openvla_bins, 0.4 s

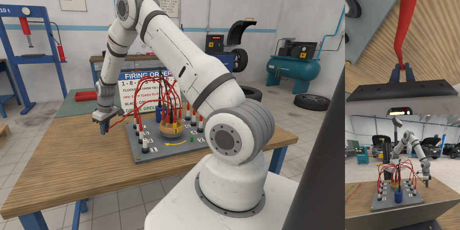R -328 77 858, -21 85 49, -35 40 -85, 14. Base. Camera 475, 0 -91 -40

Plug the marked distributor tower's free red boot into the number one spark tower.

163 124 105 130 112 76 0 128 128 128
